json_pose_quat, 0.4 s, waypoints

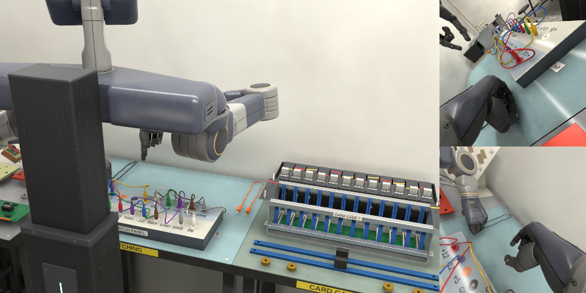R 440 120 156, -8 15 -99, 89 46 0, 12, tips 15 28 124, 15 66 126, 6 43 74, -10 41 66, -22 39 59. L 429 290 -3, -1 -11 -99, 12 99 -11, 0, tips 18 -36 106, 19 -53 107, 7 -44 74, -10 -40 66, -21 -39 59. Base. Camera -829 -551 787, 88 28 -39, 31 -95 1
{"right": {"position": [0.440, 0.120, 0.156], "rotation": [0.074, -0.516, -0.853, -0.044], "gripper": 0.012, "thumb": [0.015, 0.028, 0.124], "index": [0.015, 0.066, 0.126], "middle": [0.006, 0.043, 0.074], "ring": [-0.010, 0.041, 0.066], "little": [-0.022, 0.039, 0.059]}, "left": {"position": [0.429, 0.290, -0.003], "rotation": [0.003, -0.059, -0.997, 0.053], "gripper": 0.000, "thumb": [0.018, -0.036, 0.106], "index": [0.019, -0.053, 0.107], "middle": [0.007, -0.044, 0.074], "ring": [-0.010, -0.040, 0.066], "little": [-0.021, -0.039, 0.059]}, "base": [0.000, 0.000, 0.000]}

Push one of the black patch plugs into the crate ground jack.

{"right": {"index": [0.014, 0.066, 0.126], "little": [-0.021, 0.039, 0.059]}, "left": {"position": [0.429, 0.290, -0.005], "thumb": [0.018, -0.039, 0.105], "index": [0.019, -0.051, 0.107], "middle": [0.007, -0.044, 0.069], "ring": [-0.010, -0.041, 0.062], "little": [-0.020, -0.039, 0.056]}}
